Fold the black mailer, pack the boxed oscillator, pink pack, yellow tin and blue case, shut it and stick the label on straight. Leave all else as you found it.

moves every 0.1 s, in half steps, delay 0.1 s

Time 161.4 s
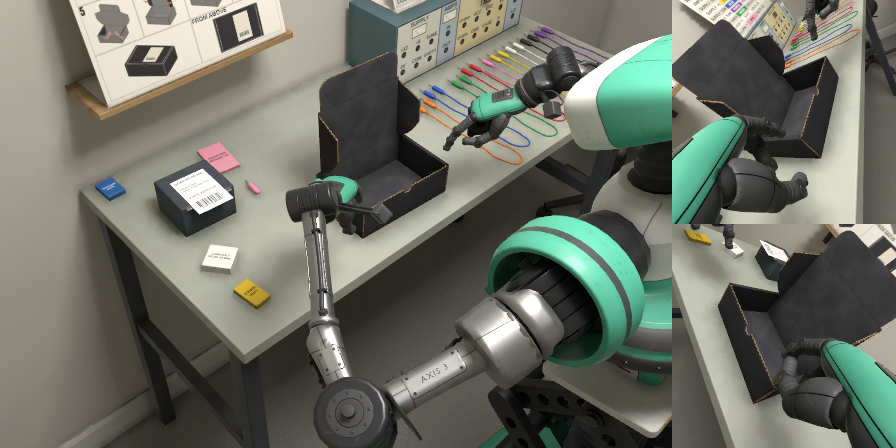C543 R566721540488599502402488516000t533578594i529609621m505540564r490537559l478537554e674707543 L498723488505598520475521406042t525473626i525392623m505440614r490462561l478462556e501705377

Lt492527496
Lt496513497m501489499l500500501
Lr500499502
Li500497499l500499501
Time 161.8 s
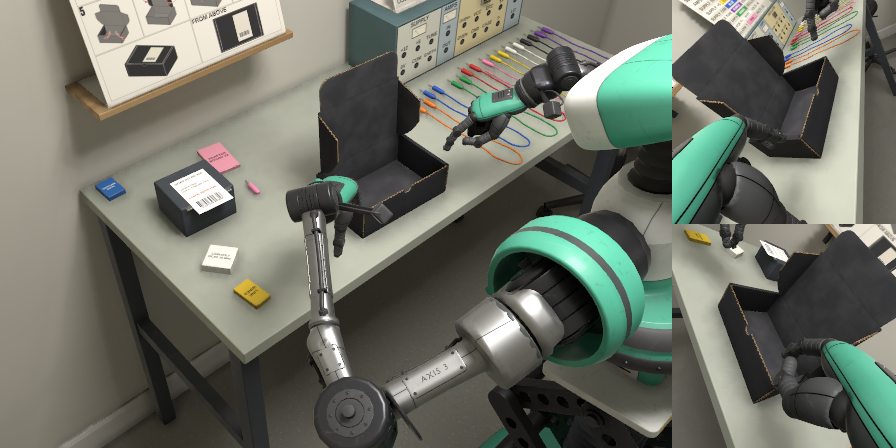C543 R566721540488599502402488516000t533578594i529609621m505540564r490537559l478537554e674707543 L499723488505598520475521406096t515511623i524397625m506395625r490460565l479462558e501705377

L477506502498500501500t500493501i500504500m500506500r500500501l500499501
L434516508494498502500t500489501i500510500m500512500
L401524513490496503500t500487501i500510500m500512500
L389526517488496504500t500494500m500505500
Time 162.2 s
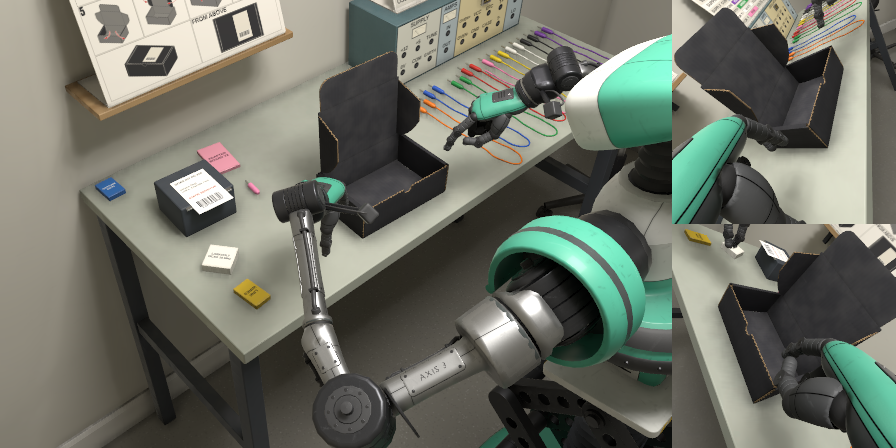C543 R566721540488599502402488516000t533578594i529609621m505540564r490537559l478537554e674707543 L490725489505598518475518405085t516504624i524405627m507402625r490460566l478461559e500706380

L389526517488496504500t499496500i500500499m500505500
L387526515488496504500t499497500m500502500
L387524515488494504500t500492500i500503500m500504500r500500499l501500499
L387524515489494505500t500498500i500501500m500501500r500499500l501500500
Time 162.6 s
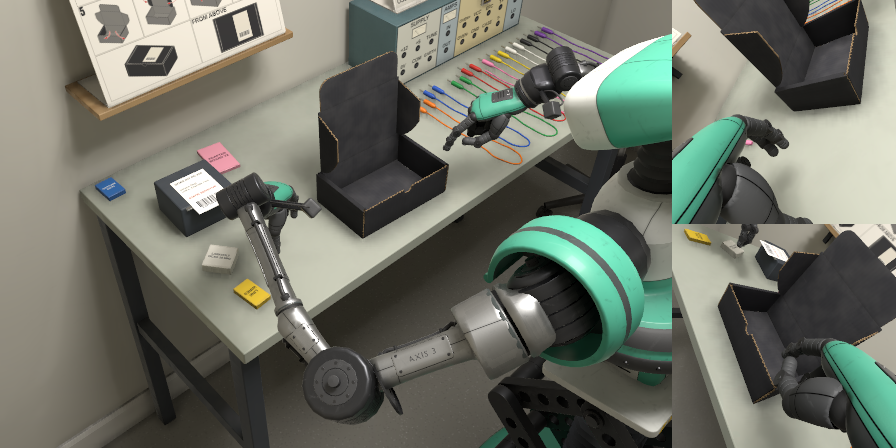C543 R566721540488599502402488516000t533578594i529609621m505540564r490537559l478537554e674707543 L468731492504599509478510403075t515497624i524407625m507408625r490460566l478461559e498709393

L389526514489494505500t500501500i500501500r500499500
L393530513489496505500r500500501l500500501
L414540511492496506500
L445554506494498505500
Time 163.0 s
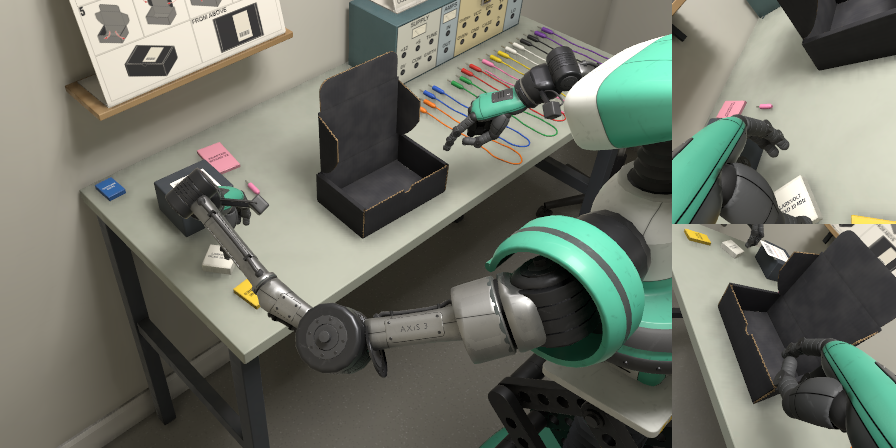C543 R566721540488599502402488516000t533578594i529609621m505540564r490537559l478537554e674707543 L447737494502600502480503402073t515497624i524409625m507409625r490460566l479461559e495705410

L471550501
L487528499
hold
L500498500
